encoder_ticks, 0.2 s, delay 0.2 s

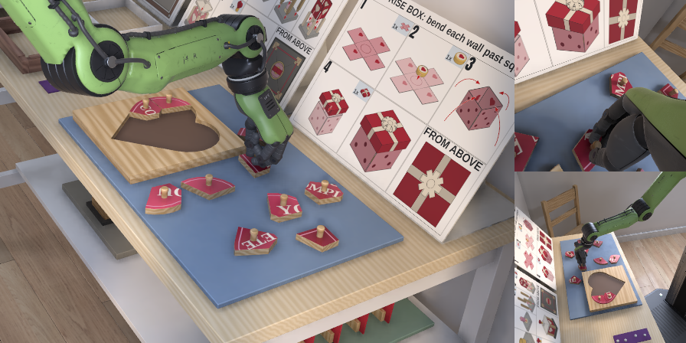R joints 18 18 68 -79 83, 518 -349 40, 8 33 -94, 8 -94 -33, 3, tips 15 37 124, 24 57 126, 7 52 125, -10 41 61. Torso joints 831. Base. Camera -519 -1012 795, 71 45 -54, 58 -81 9
2257,2252,2823,1147,2996,3,15,37,124,24,57,126,7,52,125,-10,41,61,831,0,0,2048

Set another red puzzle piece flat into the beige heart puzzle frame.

2382,2236,2642,1016,3288,0,16,42,124,23,53,125,7,52,125,-10,41,61,831,0,0,2048
